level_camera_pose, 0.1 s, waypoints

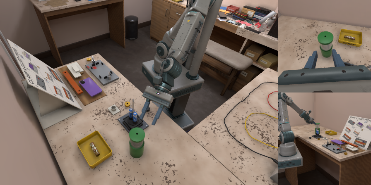R 51 534 390, -40 60 -69, -87 0 50, 42. Camera 1532, 2 70 71, 100 -3 0
R513634347460560431413500550042

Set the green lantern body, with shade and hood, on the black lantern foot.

R512645342446557439425500566042
